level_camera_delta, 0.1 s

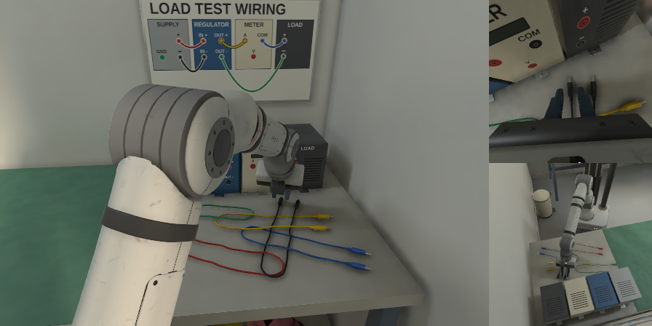R 101 441 696, 12 87 48, 97 0 -24, 24. Base. Camera 480, 0 45 89, 100 -1 0

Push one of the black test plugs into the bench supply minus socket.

R500523505500501500500 B500500500
